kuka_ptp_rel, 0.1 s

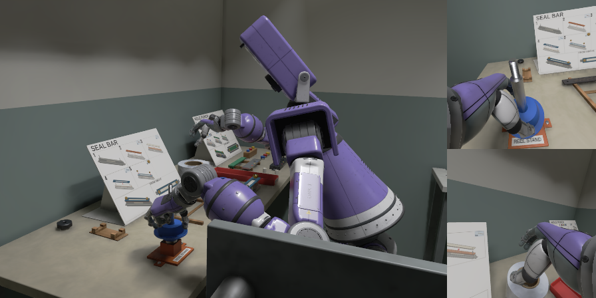R joints 68 57 -32 133 9 -99 99, 546 -300 225, 62 2 -79, 51 -77 38, 60, tips 15 10 124, 24 84 125, 6 85 125, -10 41 66. L joints 15 50 23 130 64 -72 33, 422 288 96, 4 -42 -90, -100 -8 0, 66, tips 16 -6 124, 25 -84 125, 7 -89 125, -10 -43 56. Torso joints 384. Base. Camera 58 1175 533, 23 -95 -22, -97 -24 2

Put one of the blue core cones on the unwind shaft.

R: PTP_REL {A1 -0.85, A2 1.09, A3 -2.35, A4 -0.14, A5 -2.42, A6 0.66, A7 -2.87}
R: GRIP(60.0)
L: GRIP(69.6)
L: SET_thumb({thumb_x 0.3, thumb_y 1.3, thumb_z 0.0})
L: SET_index({index_x 0.2, index_y -2.3, index_z 0.1})
L: SET_middle({middle_x 0.1, middle_y -2.2, middle_z 0.0})
